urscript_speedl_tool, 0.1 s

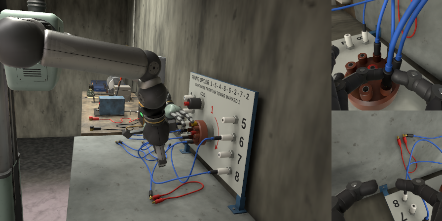R -1 344 809, 11 92 39, -26 -35 90, 24, tips 0 -22 129, 23 100 131, 0 20 130, -23 100 131. L 103 389 1239, 47 61 -63, -17 77 61, 8, tips 0 15 128, 23 -77 145, 0 -11 131, -23 -76 145. Base. Camera 602, 1 23 97, 100 -6 0

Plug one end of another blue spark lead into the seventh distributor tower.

speedl(in_tool([0.000, 0.000, 0.000, 0.00, 0.00, 0.00]), a=5) # right
rq_move(207) # right
set_thumb([0.000, 0.000, 0.000]) # right
set_index([0.000, 0.000, 0.000]) # right
set_middle([0.000, 0.000, 0.000]) # right
set_ring([0.000, 0.000, 0.000]) # right
speedl(in_tool([0.000, 0.000, 0.000, 0.00, 0.00, 0.00]), a=5) # left
rq_move(255) # left
set_thumb([0.000, -0.020, -0.025]) # left
set_index([0.000, 0.000, 0.000]) # left
set_middle([0.000, 0.040, -0.040]) # left
set_ring([0.000, 0.000, 0.000]) # left
set_base([0.000, 0.000, 0.00])
